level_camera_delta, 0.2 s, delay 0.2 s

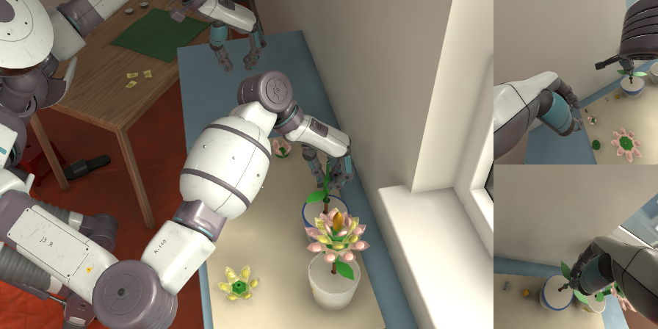R 108 891 807, 3 100 -5, 96 -4 -28, 2, tips 22 46 153, 30 67 154, 5 71 155. L -72 738 1027, 0 100 0, -99 0 -15, 25, tips 21 -35 153, 30 -80 155, 6 -80 154. Camera 1100, -5 72 69, 100 7 0

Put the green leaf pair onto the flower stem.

R499532500500500500499t501500500i500501500m499500500 L500500500500500500501t500500500m500500500
